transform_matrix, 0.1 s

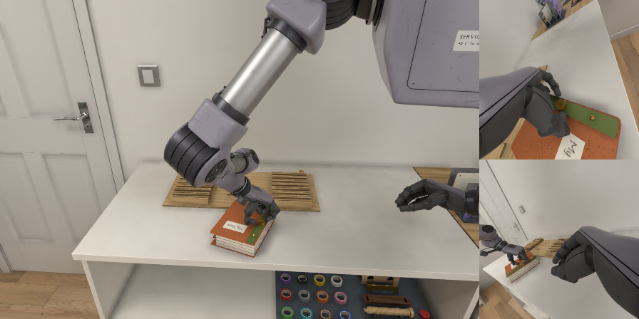R 212 -16 194, -19 83 -52, 92 34 20, 4, tips 15 37 125, 21 57 125, 5 57 125, -12 57 122, -30 58 110. L 221 363 58, -1 0 -100, -65 76 1, 19, tips 16 -23 109, 23 -70 110, 5 -44 73, -11 -40 65, -27 -38 58. Base. Camera -559 207 690, 85 24 -46, 26 -97 -2
right matrix: -0.340 0.921 -0.191 0.212 0.446 0.336 0.830 -0.016 0.828 0.197 -0.525 0.194; gripper: 0.004; thumb: 0.015 0.037 0.125; index: 0.021 0.057 0.125; middle: 0.005 0.057 0.125; ring: -0.012 0.057 0.122; little: -0.030 0.058 0.110
left matrix: -0.760 -0.650 -0.010 0.221 -0.650 0.760 0.003 0.363 0.006 0.008 -1.000 0.058; gripper: 0.019; thumb: 0.016 -0.023 0.109; index: 0.023 -0.070 0.110; middle: 0.005 -0.044 0.073; ring: -0.011 -0.040 0.065; little: -0.027 -0.038 0.058
base: 0.000 0.000 0.000

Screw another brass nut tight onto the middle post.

right matrix: -0.340 0.921 -0.190 0.212 0.447 0.336 0.829 -0.017 0.828 0.197 -0.526 0.194; middle: 0.005 0.056 0.125; little: -0.031 0.058 0.110
left matrix: -0.408 -0.913 -0.001 0.219 -0.913 0.408 -0.001 0.363 0.001 0.000 -1.000 0.058; gripper: 0.018; middle: 0.005 -0.043 0.074; ring: -0.012 -0.040 0.065; little: -0.027 -0.037 0.059
